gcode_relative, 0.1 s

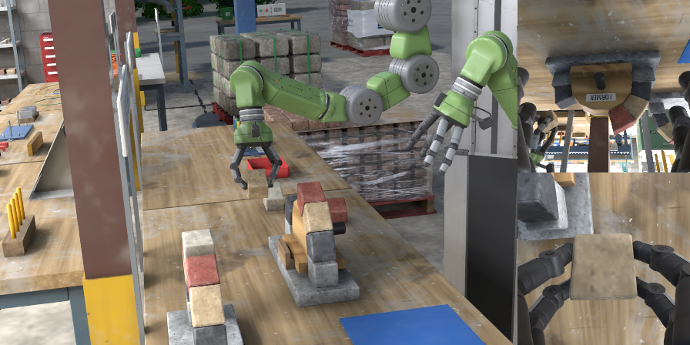R 465 -417 159, 22 16 -96, 65 -76 2, 44, tips 18 -30 146, 18 30 146, -18 30 146, -18 -30 146. L 401 -13 249, 31 -43 -85, 81 59 0, 126, tips 19 74 147, 18 -74 147, -18 -75 147, -18 74 147. Base. Camera 1828 535 652, -79 -55 -27, -55 83 -6

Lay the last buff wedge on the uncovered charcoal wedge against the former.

T1 G91 G1 X8.8 Y12.4 Z11.9 A-1.5 B2.0 C0.4 S28.3
